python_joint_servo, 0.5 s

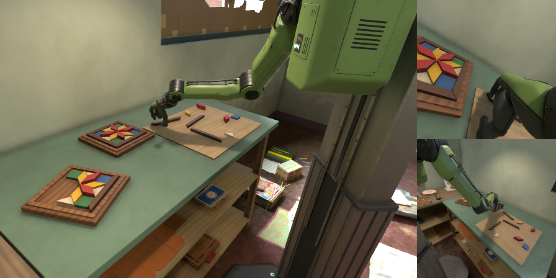R joints 5 34 77 -59 57, 482 -501 52, 3 -7 -100, 59 -80 7, 30, tips 16 16 107, 16 77 108, 6 44 75, -10 40 66. Torso joints 844. Base. Camera 404 605 572, -12 -88 -47, -99 9 9
arm.servo_j([0.092, 0.601, 1.345, -1.031, 1.003])
arm.gripper.move(0.030)
arm.move_thumb(0.016, 0.016, 0.107)
arm.move_index(0.016, 0.077, 0.108)
arm.move_middle(0.006, 0.044, 0.075)
arm.move_ring(-0.010, 0.040, 0.066)
torso.move(0.844)
base.move(0.000, 0.000, 0.000)

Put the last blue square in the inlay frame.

arm.servo_j([-0.475, 0.967, 1.496, -0.600, 1.399])
arm.move_thumb(0.015, 0.015, 0.108)
arm.move_ring(-0.010, 0.041, 0.066)
